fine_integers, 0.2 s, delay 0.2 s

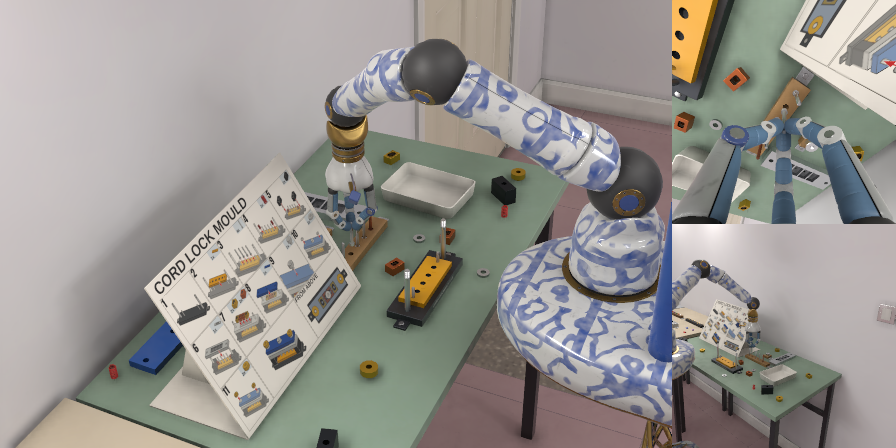R 567 -58 94, 1 0 -100, 100 6 1, 2, tips 0 -9 146, 8 5 146, -7 4 146. Base. Camera -198 1341 1209, 41 -71 -57, -88 -46 -5
56722,-5754,9393,21510,22791,89,190,0,-916,14623,801,466,14612,-749,383,14644,0,0,0

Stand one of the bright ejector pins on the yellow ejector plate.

50015,-3067,11444,16618,26619,7,0,0,-509,14415,301,164,14324,-125,49,14274,-3,0,-1
